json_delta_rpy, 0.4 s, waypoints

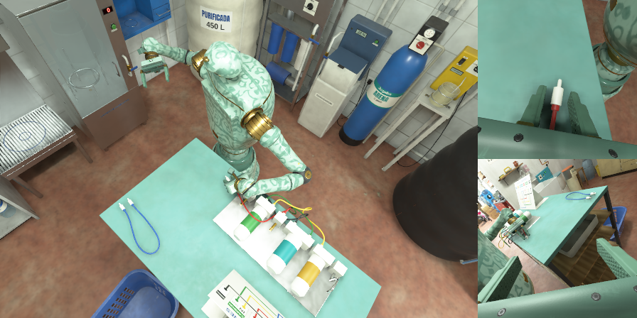R 331 -287 216, 33 89 -31, 86 -41 -29, 110. L 256 289 16, 1 -67 -74, -100 -1 0, 33. Base. Camera 636 741 1186, -36 -38 -85, -82 56 9

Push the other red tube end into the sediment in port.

{"right": {"position": {"x": -0.3, "y": 0.9, "z": 0.5}, "rotation": {"roll": -0.1, "pitch": 0.0, "yaw": 0.0}}, "left": {"position": {"x": 0.0, "y": 1.8, "z": -1.5}, "rotation": {"roll": -1.4, "pitch": -0.6, "yaw": 0.5}, "grip": 0.00}, "base": {"forward": 0.0, "left": 0.1, "turn_left": 0.0}}
